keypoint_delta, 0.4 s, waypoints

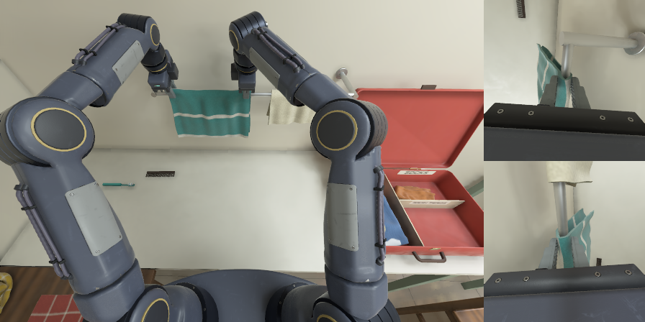R 14 367 608, 0 90 43, 0 43 -90, 21. L -233 368 613, 0 91 42, 0 -42 91, 21. Base. Head 0 50. Camera 821, 0 77 64, 100 0 0

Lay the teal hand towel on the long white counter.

R499496499501503495501499503 L500496498499502496499498505 B500500500 E499500
